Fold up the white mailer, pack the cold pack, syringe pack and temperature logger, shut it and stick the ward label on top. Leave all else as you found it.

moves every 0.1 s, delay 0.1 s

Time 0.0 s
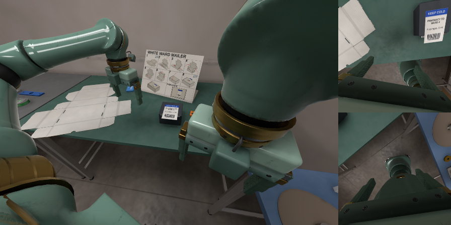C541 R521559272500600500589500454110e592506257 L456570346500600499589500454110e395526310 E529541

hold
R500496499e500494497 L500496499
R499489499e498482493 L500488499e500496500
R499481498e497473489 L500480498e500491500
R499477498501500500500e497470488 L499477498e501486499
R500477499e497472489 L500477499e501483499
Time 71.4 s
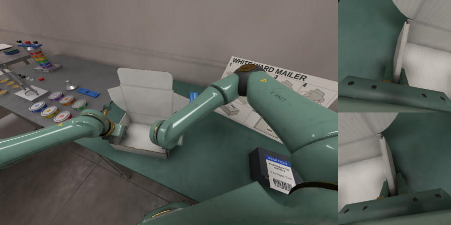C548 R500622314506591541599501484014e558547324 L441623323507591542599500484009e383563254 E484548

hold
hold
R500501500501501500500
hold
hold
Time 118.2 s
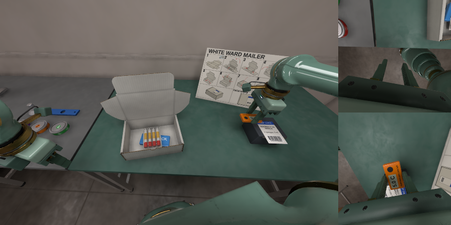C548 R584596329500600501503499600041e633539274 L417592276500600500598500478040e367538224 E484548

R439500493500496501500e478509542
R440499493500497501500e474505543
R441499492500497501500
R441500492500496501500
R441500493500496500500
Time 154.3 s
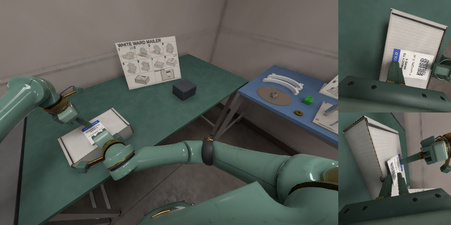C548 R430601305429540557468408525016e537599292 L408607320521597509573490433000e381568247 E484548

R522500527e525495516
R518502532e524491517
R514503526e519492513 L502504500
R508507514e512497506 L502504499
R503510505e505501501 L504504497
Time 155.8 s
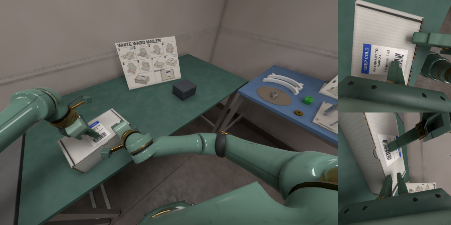C548 R440603317428539558470408525015e550597298 L424607307520598511574492433000e378569241 E484548

R499501502 L512500489
R498494503 L507492495
R498481502 L501479500
R499472500 L500471500
R500480498 L500480498
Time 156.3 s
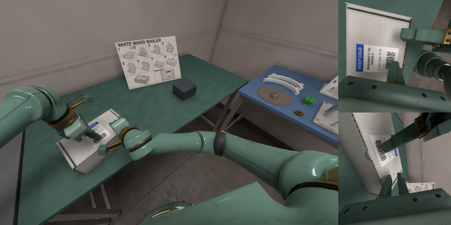C548 R440597317429541558469409526016e549596298 L428601303521597509574490433000e378567240 E484548

L500493499
hold
hold
hold
hold
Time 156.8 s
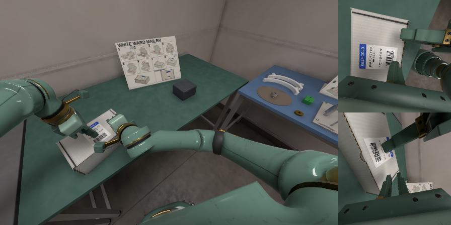C548 R440594317429541558468409526016e547596299 L428598303521597509574490433000e377564242 E484548

R510493510500500500534 L502510499
R520487521 L504519499
R524485526 L506520498
R524486525 L505517496
R523485525e525484515 L503514496
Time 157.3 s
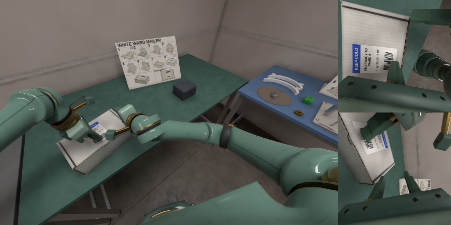C548 R448589326429541558469409526050e553592303 L430605302521597508573490433000e378568241 E484548

R523485524 L501510498
R523485525 L500506500
R521486524
R513492515
hold
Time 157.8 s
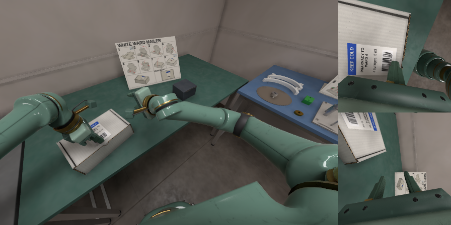C548 R459581339429541558469409526050e566584311 L430607302521597509573490433000e378570240 E484548

hold
hold
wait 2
R499500501
R499501501
hold
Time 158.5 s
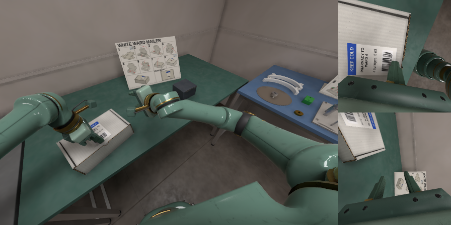C548 R460581340429541558468409526050e568583311 L430607302521597509573490433000e378570240 E484548

hold
hold
L500499499
L500491499
L498478497
L497470495e495485502
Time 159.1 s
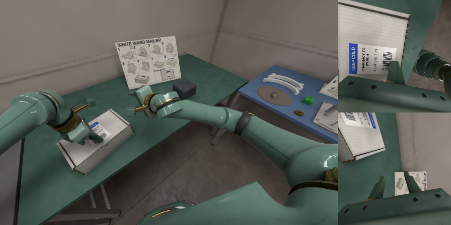C548 R460582340429541558468409526050e568583310 L430604301521597509574490433000e378568240 E484548

R500499499 L498479496
L499493499
hold
hold
L484492483500500500540
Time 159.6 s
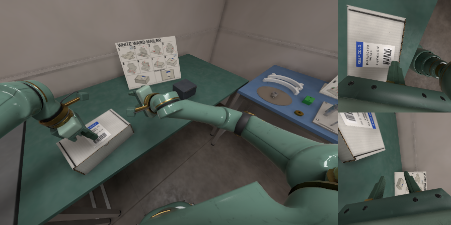C548 R460582340429541558468409526050e568583311 L429598301521597509574490433000e377564240 E484548

L468484466500500500540
L462481458500500500537
L462481458
L463481459
L466482462
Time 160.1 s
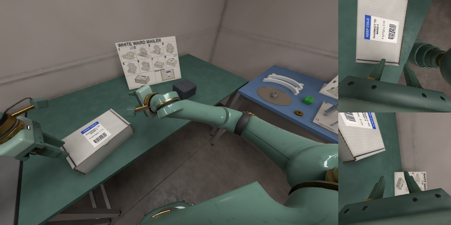C548 R460581340429541558468409526050e568583311 L412589282521597509574490433050e368554219 E484548

L479489476
L493496491
hold
hold
hold
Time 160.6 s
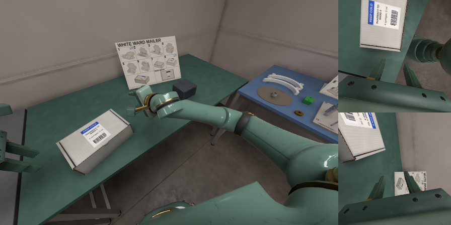C548 R460582340429541558468409526050e568583310 L405585274521597509573490433050e367545204 E484548

hold
hold
L500500500
hold
hold
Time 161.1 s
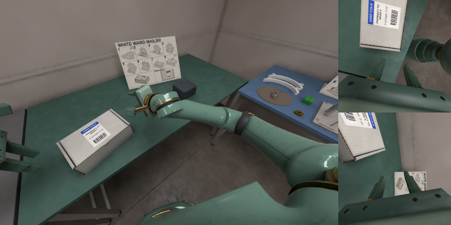C548 R460582340429541558468409526050e568583311 L405585274521597508573490433050e367545204 E484548

hold
hold
hold
hold
hold
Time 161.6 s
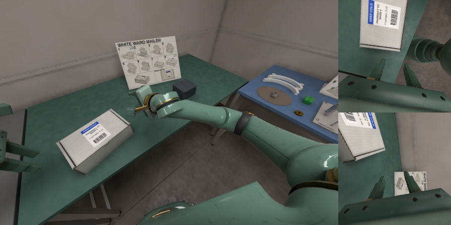C548 R460582340429541558468409526050e568583311 L405585274521597508573490433050e367545204 E484548

done
